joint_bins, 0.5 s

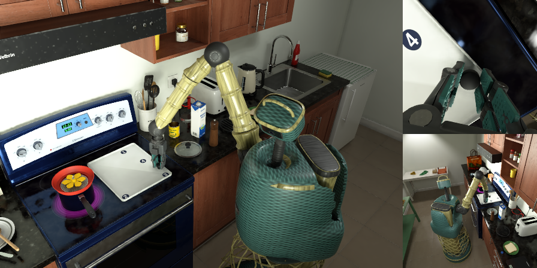R joints 165 19 -18 129 -24 -33 115, 520 -426 41, 0 0 -100, -89 45 0, 30. Torso joints 562. Base. Camera 581 1020 1224, -16 -81 -57, -98 18 2

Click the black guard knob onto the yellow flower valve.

135 124 139 113 137 104 129 0 128 128 128 128
